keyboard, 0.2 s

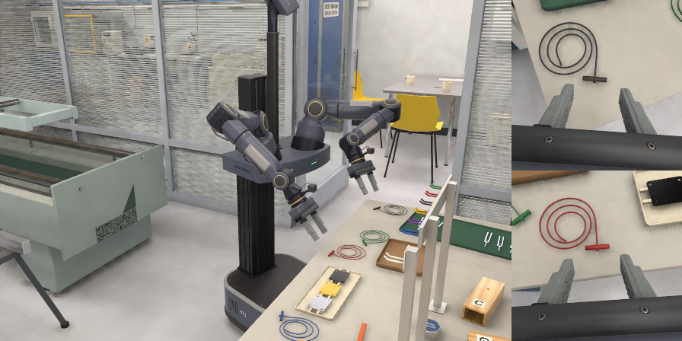R 205 765 1495, 54 76 -36, -55 0 -83, 53. L 464 761 1870, 34 79 -51, -83 0 -56, 53. Base. Camera 1634, -1 34 94, 100 2 0

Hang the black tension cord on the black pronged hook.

R> d12 f14 s8 L> d8 f17 s10
